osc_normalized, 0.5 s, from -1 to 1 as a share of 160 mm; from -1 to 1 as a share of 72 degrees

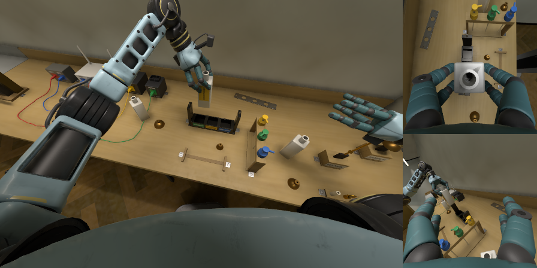R 366 -435 305, 79 60 -7, 54 -75 -37, 112, tips 19 -66 131, 19 66 131, -19 66 131, -19 -66 131. L 536 -50 278, -14 -47 -87, -97 26 1, 44, tips 19 29 131, 19 -31 131, -19 -30 131, -19 30 131. Base. Camera 122 -7 594, 53 -4 -85, -7 -100 0

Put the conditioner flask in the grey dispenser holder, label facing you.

[-0.001, 0.001, 0.000, 0.000, 0.000, 0.000, -1.00, 0.000, 0.000, 0.000, 0.000, 0.000, 0.000, 0.000, 0.000, 0.000, 0.000, 0.000, 0.000, 0.014, -0.142, 0.000, -0.001, 0.001, -0.015, 0.48, 0.000, 0.000, 0.000, 0.000, 0.000, 0.000, 0.000, 0.000, 0.000, 0.000, 0.000, 0.000, 0.000, 0.000, 0.000]
